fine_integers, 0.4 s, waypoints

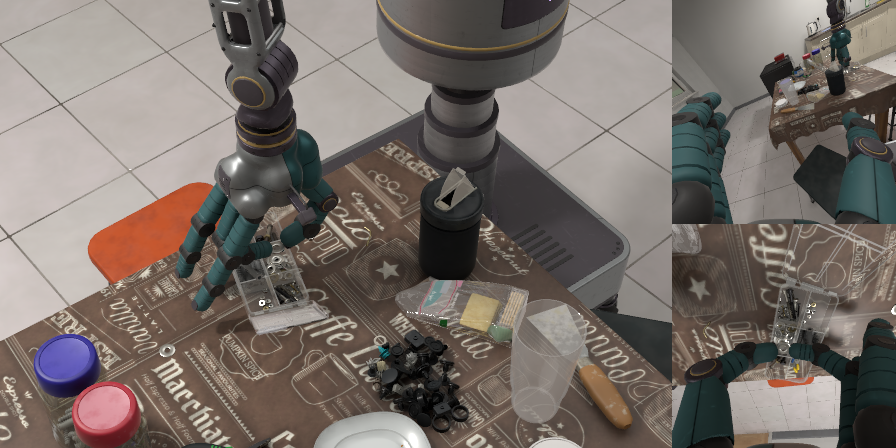R 259 -603 803, 0 0 -100, -9 -100 0, 16, tips 0 -24 208, 37 145 222, 0 20 210, -37 139 225. L 649 120 1040, 4 -99 -12, -91 2 -42, 202, tips 0 120 232, 37 -117 234, 0 -117 234, -37 -117 234. Camera 1257 -1178 2090, -56 39 -73, 58 81 -1
25877,-60284,80322,-31356,1394,47,1600,0,-2429,20801,3685,14486,22231,0,2001,21039,-3685,13910,22490,64931,11969,103990,10793,-16180,14638,20170,0,11957,23179,3685,-11691,23447,0,-11691,23447,-3685,-11691,23447

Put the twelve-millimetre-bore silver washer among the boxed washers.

26026,-60333,79394,-31375,1388,40,122,0,-2234,20606,3685,15002,21835,0,1616,20866,-3685,13879,22507,64941,11953,103983,10783,-16171,14646,20170,0,11958,23179,3685,-11691,23447,0,-11691,23447,-3685,-11691,23447
